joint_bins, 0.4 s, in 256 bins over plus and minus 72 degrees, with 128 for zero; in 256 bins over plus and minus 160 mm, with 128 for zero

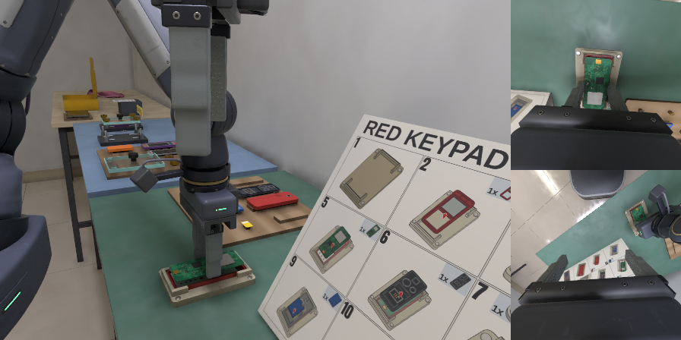R joints -43 28 -15 80 -11 83 31, 444 -43 287, 0 0 -100, 0 100 0, 110. L joints -21 36 -14 113 -20 36 53, 415 152 37, 0 0 -100, -46 89 0, 44. Torso joints 463. Base. Camera 481 -317 336, 1 95 -31, 100 0 3

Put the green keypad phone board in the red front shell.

128 128 128 128 128 128 128 255 128 129 128 128 128 127 128 98 128 128 128 128
